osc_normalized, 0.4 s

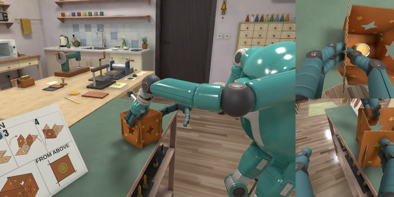R 476 -2 915, 65 68 -33, 72 -69 0, 126, tips 0 -75 145, 12 74 146, -12 74 146. L 654 33 919, 32 -42 -85, -74 -67 5, 0, tips 0 8 145, 12 -5 146, -12 -5 146. Base. Camera 631 859 1319, -5 -94 -33, -100 5 0

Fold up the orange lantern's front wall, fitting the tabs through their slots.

[0.036, 0.032, 0.006, -0.005, 0.007, -0.001, -1.00, 0.000, 0.000, 0.000, 0.000, 0.000, 0.000, 0.000, 0.000, 0.000, -0.005, -0.005, 0.000, 0.010, -0.020, 0.001, 1.00, 0.000, 0.000, 0.000, 0.000, 0.000, 0.000, 0.000, 0.000, 0.000, 0.000, 0.000, 0.000]
